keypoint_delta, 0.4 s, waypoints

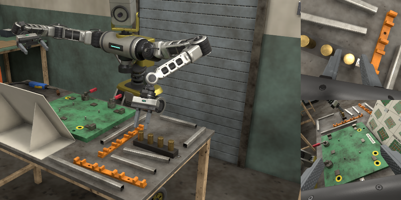R -603 422 1785, 65 42 -64, -70 0 -71, 110. L -30 634 1310, -19 87 -46, -92 0 39, 36. Base. Camera 726, 1 36 93, 100 -2 0

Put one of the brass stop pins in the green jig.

R500500500 L500540499500500500500500500 B500500500
